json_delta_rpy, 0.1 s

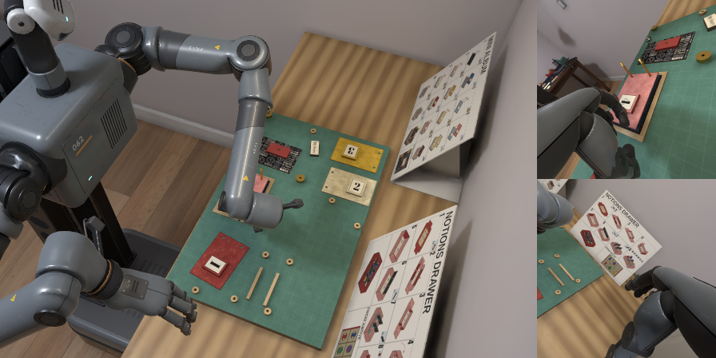R 440 -302 305, -1 0 -100, 97 25 -1, 96, tips 17 -13 122, 29 106 123, 6 107 125, -18 107 121. L 457 69 64, 0 0 -100, 78 -63 0, 14, tips 17 -24 108, 26 -67 109, 6 -44 75, -13 -40 67. Base. Camera 760 -568 1205, -22 55 -81, 93 38 0

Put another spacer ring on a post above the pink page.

{"left": {"position": {"x": 12.4, "y": -12.7, "z": -1.5}, "rotation": {"roll": 0.2, "pitch": 0.2, "yaw": 7.4}, "grip": 0.12}}
